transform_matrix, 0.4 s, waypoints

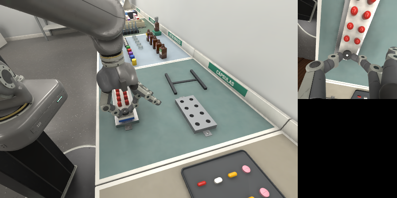R 433 41 60, 0 -1 -100, 86 52 0, 19, tips 0 -24 175, 30 115 165, 0 19 177, -30 114 166. Base. Camera 560 -308 407, -9 75 -65, 100 6 -6
matrix: -0.516 0.857 0.001 0.433 0.857 0.516 -0.006 0.041 -0.005 -0.002 -1.000 0.060; gripper: 0.019; thumb: 0.000 -0.024 0.175; index: 0.030 0.115 0.165; middle: 0.000 0.019 0.177; ring: -0.030 0.114 0.166
base: 0.000 0.000 0.000

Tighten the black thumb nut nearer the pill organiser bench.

matrix: -0.045 0.999 0.001 0.431 0.999 0.045 0.001 0.043 0.001 0.001 -1.000 0.059; gripper: 0.004; thumb: 0.000 0.010 0.158; index: 0.030 0.109 0.169; middle: 0.000 -0.028 0.148; ring: -0.030 0.109 0.169
